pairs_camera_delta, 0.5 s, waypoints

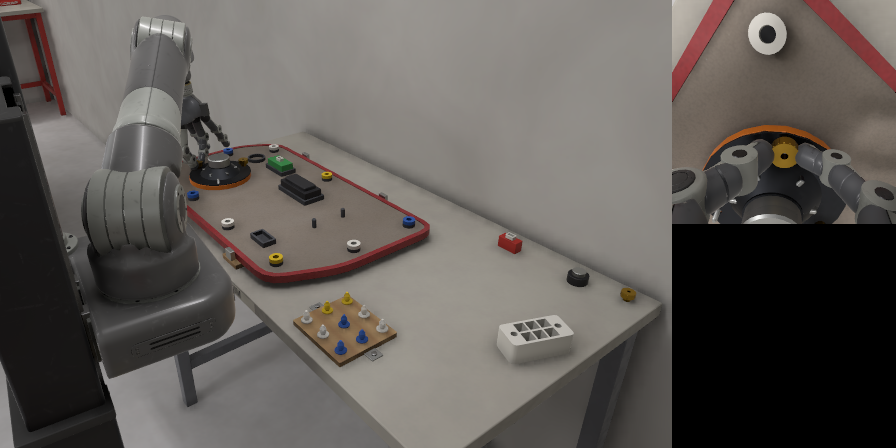R -372 -172 1543, 11 89 44, 29 -46 84, 17, tips 0 -21 175, 30 109 170, 0 19 177, -30 116 164. Base. Camera 1516, -2 -87 -48

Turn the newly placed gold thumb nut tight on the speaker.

position x=+0 y=-1 z=+0 rotation rx=+3.5 ry=+28.9 rz=+14.8 grip=-15 thumb thumb_x=+0 thumb_y=+22 thumb_z=-10 index index_x=+0 index_y=+0 index_z=+1 middle middle_x=+0 middle_y=-35 middle_z=-18 ring ring_x=+0 ring_y=-15 ring_z=+10 | base forward=+0 left=+0 turn_left=+0.0
